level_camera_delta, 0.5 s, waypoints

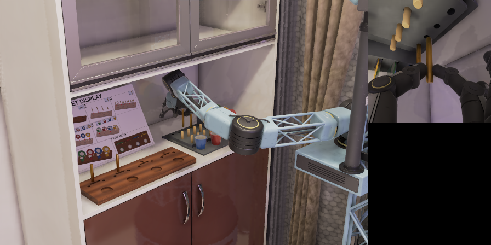R -17 846 2217, 12 76 63, -96 -7 26, 5, tips 0 -15 175, 30 97 176, 0 13 177, -30 99 175. Camera 970, 0 37 93, 100 1 0

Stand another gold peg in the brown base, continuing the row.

R455480394500500499495t500520491i500498501m500469484r500498501
